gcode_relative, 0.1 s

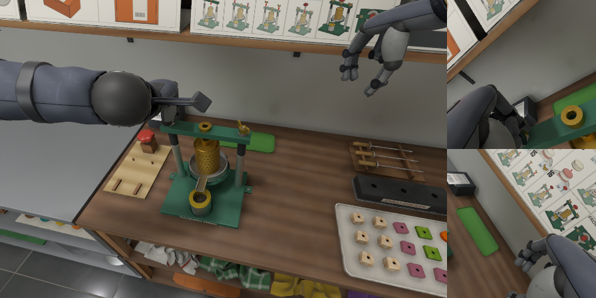R 501 -191 381, 0 0 -100, 94 34 0, 37, tips 15 21 125, 24 73 125, 6 72 125, -10 40 66, -21 39 60. L 516 169 255, 30 3 -95, -95 -8 -30, 0, tips 21 -44 80, 17 -50 125, 6 -44 74, -10 -40 66, -23 -39 59. Base. Camera 131 9 572, 68 8 -73, 11 -99 0

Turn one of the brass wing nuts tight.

T1 G91 G1 X0.0 Y0.0 Z0.0 A0.0 B0.0 C0.0 S36.7
T2 G91 G1 X-5.6 Y6.1 Z-0.8
